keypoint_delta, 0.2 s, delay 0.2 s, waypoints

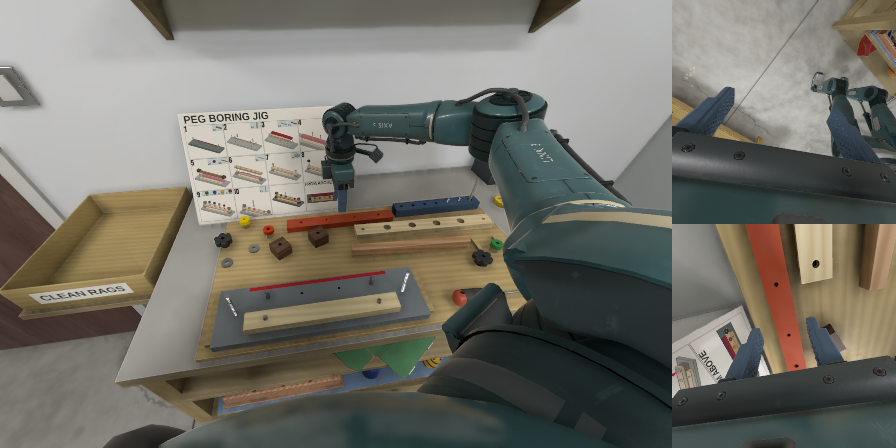R 11 410 550, 1 100 0, 16 -1 -99, 51. L -558 215 -189, 0 100 0, 81 0 59, 110. Base. Head -36 42. Camera 503, 0 67 74, 100 0 0

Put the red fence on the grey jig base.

R501537500501500501499500501 L500500500 B499500500
